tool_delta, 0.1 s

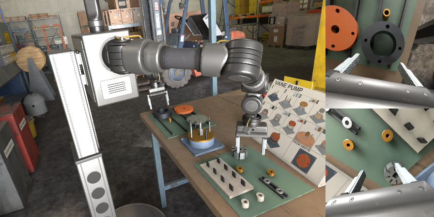R 304 526 777, 0 100 0, -95 0 31, 84. L -77 512 1365, 9 97 -23, -93 1 -36, 110. Base. Camera 575, -4 37 93, 99 11 0

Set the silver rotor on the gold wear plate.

R499500500 L500499501500500500500 B500500500
